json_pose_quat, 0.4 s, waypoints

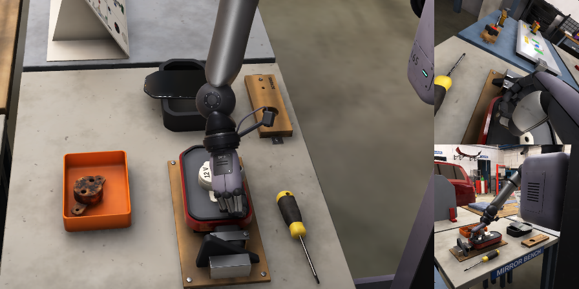R 417 52 53, -31 15 -94, 30 95 5, 0, tips 15 32 90, 16 47 91, 5 37 62, -8 34 55. Base. Camera 665 871 969, -17 -73 -67, -98 18 6
{"arm": {"position": [0.417, 0.052, 0.053], "rotation": [0.167, -0.147, -0.973, -0.052], "gripper": 0.000, "thumb": [0.015, 0.032, 0.090], "index": [0.016, 0.047, 0.091], "middle": [0.005, 0.037, 0.062], "ring": [-0.008, 0.034, 0.055]}, "base": [0.000, 0.000, 0.000]}

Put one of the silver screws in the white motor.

{"arm": {"position": [0.440, 0.039, 0.054], "rotation": [0.153, -0.373, -0.911, -0.087]}}
